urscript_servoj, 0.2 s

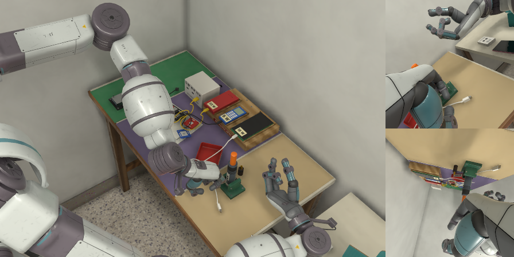R joints 41 30 -1 56 -53 97 -69, 747 -357 254, 32 65 69, -17 76 -63, 12, tips 21 35 153, 23 81 155, 9 55 93. L joints 99 3 -121 102 -143 68 -72, 573 -222 94, 6 1 -100, -97 23 -6, 7, tips 24 -38 134, 26 -78 135, 8 -54 93. Torso joints 552. Base. Camera 87 -815 1234, 40 55 -74, 82 -58 1
servoj([0.7086, 0.5293, -0.0253, 0.9700, -0.9293, 1.6848, -1.2015]) # right
rq_move(228) # right
set_thumb([0.021, 0.035, 0.153]) # right
set_index([0.023, 0.081, 0.155]) # right
set_middle([0.009, 0.055, 0.093]) # right
servoj([1.7360, 0.0442, -2.1106, 1.7789, -2.4902, 1.1833, -1.2527]) # left
rq_move(239) # left
set_thumb([0.024, -0.038, 0.134]) # left
set_index([0.026, -0.078, 0.135]) # left
set_middle([0.008, -0.054, 0.093]) # left
set_torso([0.552])
set_base([0.000, 0.000, 0.0000])

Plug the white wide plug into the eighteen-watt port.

servoj([0.7091, 0.5296, -0.0246, 0.9725, -0.9283, 1.6844, -1.2000]) # right
set_index([0.023, 0.082, 0.155]) # right
set_middle([0.009, 0.055, 0.092]) # right
servoj([1.6626, 0.0811, -2.1153, 1.7421, -2.6247, 1.0698, -1.3392]) # left
rq_move(240) # left
set_thumb([0.024, -0.038, 0.133]) # left
set_index([0.026, -0.077, 0.135]) # left
set_middle([0.008, -0.055, 0.093]) # left
set_base([0.000, 0.000, -0.0001])
